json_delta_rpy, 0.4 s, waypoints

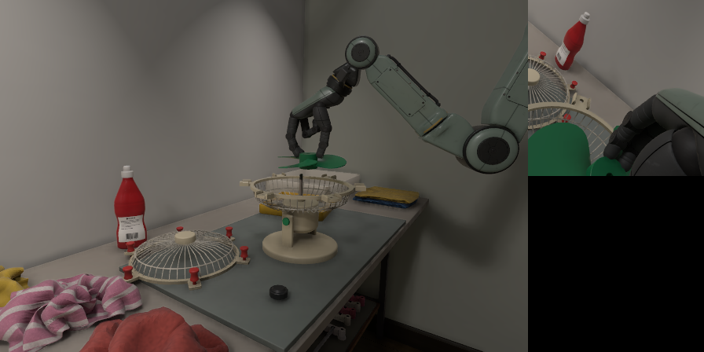R 616 -7 268, -1 0 -100, 97 -25 0, 38, tips 20 23 149, 31 81 150, 8 80 150, -13 51 68. Base. Camera 482 812 347, 29 -94 -17, -96 -29 0

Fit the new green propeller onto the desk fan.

{"arm": {"position": {"x": 16.3, "y": 21.8, "z": -6.0}, "rotation": {"roll": 0.5, "pitch": -0.5, "yaw": 0.1}, "grip": 0.21, "thumb": {"thumb_x": 0.8, "thumb_y": 14.7, "thumb_z": -2.7}, "index": {"index_x": -0.9, "index_y": -6.6, "index_z": -1.7}, "middle": {"middle_x": -0.2, "middle_y": -7.7, "middle_z": -2.7}, "ring": {"ring_x": 0.0, "ring_y": -0.8, "ring_z": 0.6}}, "base": {"forward": 0.9, "left": 0.0, "turn_left": 0.0}}
